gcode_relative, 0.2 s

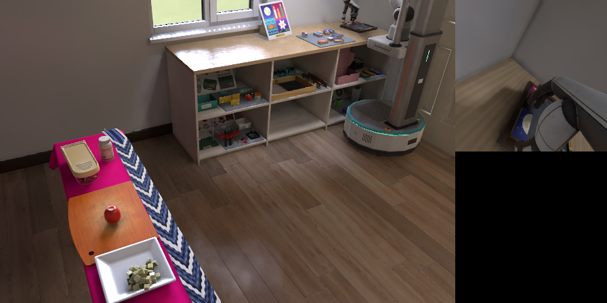R 727 -105 67, -1 0 -100, 9 -100 0, 90, tips 21 11 177, 34 122 178, 9 122 178, -14 56 92, -30 55 83. Base. Camera -2009 2561 1005, 74 -39 -54, -46 -89 1

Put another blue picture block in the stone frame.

G91 G1 X-1.3 Y10.3 Z2.4 A0.0 B0.0 C0.0 S77.2
M100 (thumb) -0.1 8.1 0.0
M100 (index) 0.0 -8.2 0.0
M100 (middle) 0.0 -9.2 0.0
M100 (ring) 0.0 0.9 1.1
